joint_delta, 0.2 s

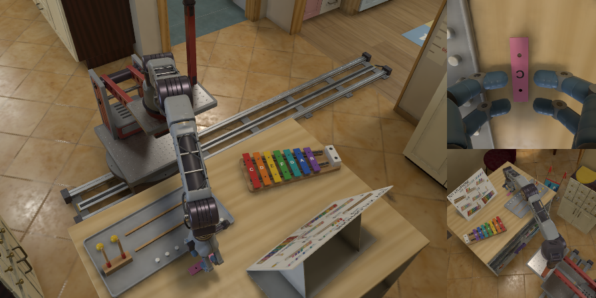R joints 19 59 54 0 67 -21, 1014 -243 45, 1 0 -100, 100 4 1, 26, tips 18 -21 131, 18 21 131, -18 21 131, -18 -21 131. Torso joints 333. Base. Camera 1509 -539 1204, -54 39 -75, 56 83 2

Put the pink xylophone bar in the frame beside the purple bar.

R501497511500492499501t500500499i500500500m500500500r500500500
